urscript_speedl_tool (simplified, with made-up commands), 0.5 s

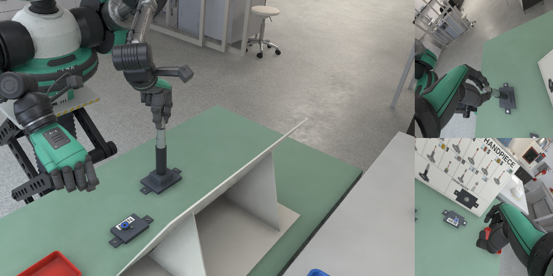R -221 503 569, 7 100 3, 77 -3 -64, 11, tips 17 28 106, 18 66 107, 6 43 75, -9 40 66, -21 39 60. L -85 466 776, 0 100 -2, -24 -1 -97, 11, tips 17 -34 125, 24 -62 126, 6 -58 125, -10 -43 56, -22 -42 51. Base. Camera 656, 3 55 84, 100 -6 0

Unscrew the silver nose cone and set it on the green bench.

right: speedl(in_tool([0.000, 0.000, 0.000, 0.00, 0.00, 0.00]), a=5)
right: rq_move(224)
right: set_thumb([0.000, 0.000, 0.000])
right: set_index([0.000, 0.000, 0.000])
right: set_middle([0.000, 0.000, 0.000])
right: set_ring([0.000, 0.000, 0.000])
right: set_little([0.000, 0.000, 0.000])
left: speedl(in_tool([0.001, 0.000, -0.005, 0.00, 0.01, 0.00]), a=5)
left: rq_move(255)
left: set_thumb([-0.003, 0.011, 0.005])
left: set_index([0.000, -0.001, 0.001])
left: set_middle([-0.001, -0.002, 0.001])
left: set_ring([0.000, 0.000, 0.000])
left: set_little([0.000, 0.000, 0.000])
set_base([0.000, 0.000, 0.000])
